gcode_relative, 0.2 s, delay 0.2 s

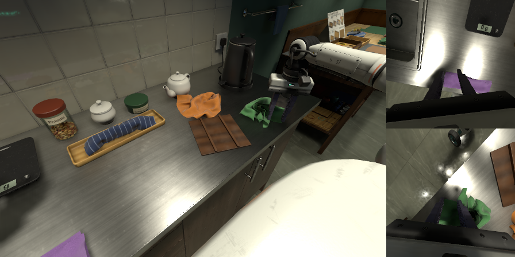R 338 -652 933, 0 0 -100, 82 57 -1, 42. L 456 294 1054, -1 0 -100, 34 -94 0, 42. Base. Head -40 42. Camera 134 -54 1359, 57 -48 -67, -64 -77 0

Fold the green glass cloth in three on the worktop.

T1 G91 G1 X-0.1 Y0.1 Z-1.3
